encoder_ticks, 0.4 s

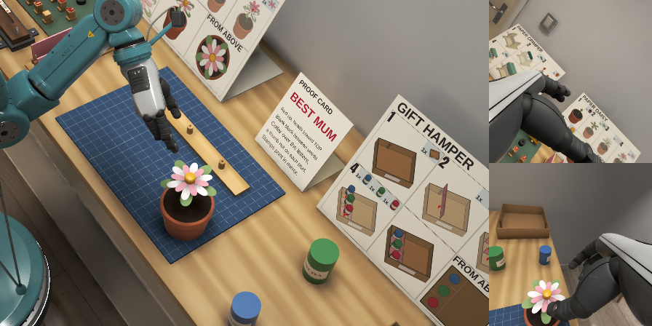R joints 3 0 27 132 -53 -115 94, 236 -504 272, 26 -39 -88, -81 -59 2, 42, tips 15 8 124, 15 86 126, 6 43 74. L joints -19 18 -18 131 8 -19 91, 390 87 330, 46 -88 -7, -88 -47 3, 96, tips 15 12 123, 21 -106 124, 4 -106 125. Torso joints 466. Base. Camera -406 -970 1236, 55 27 -79, 58 -80 12
2083,2046,2356,3553,1441,736,3115,42,15,8,124,15,86,126,6,43,74,1835,2256,1847,3536,2136,1832,3089,96,15,12,123,21,-106,124,4,-106,125,466,0,0,2048

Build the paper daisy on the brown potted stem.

done
